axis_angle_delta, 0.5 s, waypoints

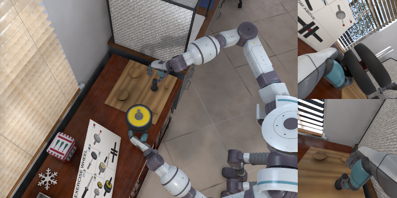R 808 -395 160, 11 14 -98, 81 -58 1, 50, tips 22 23 153, 33 94 155, 9 94 154. L 850 -83 76, 10 -99 1, -99 -10 1, 27, tips 23 -34 153, 31 -81 154, 7 -81 154. Base. Camera 710 510 1599, 7 -46 -89, -98 -18 2

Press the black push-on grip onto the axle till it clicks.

right position: -0.3 0.0 -2.4; rotation: -0.82 -0.56 0.06 0.1; gripper: 5.2; thumb: 0.0 -0.1 0.0; index: 0.0 0.1 0.0; middle: 0.0 0.1 0.0
left position: 0.0 0.0 0.0; rotation: -0.75 0.66 0.05 0.1; gripper: 1.2; thumb: 0.6 -3.8 -1.5; index: -0.1 2.7 -1.1; middle: -0.1 1.2 -0.5
base: 0.0 0.0 0.0
